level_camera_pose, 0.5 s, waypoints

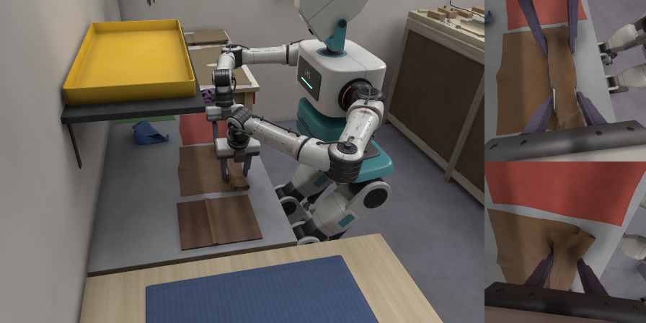R -42 737 1144, 7 94 -34, 98 0 21, 59. L -16 737 1013, -7 94 33, 98 0 20, 60. Base. Camera 756, 1 56 83, 100 -1 0
R490684536507594466598500521059 L496684503493594533598500520060 B500500500

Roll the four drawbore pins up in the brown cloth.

R489684536507594466598500520054 L496684503493594533598500520055
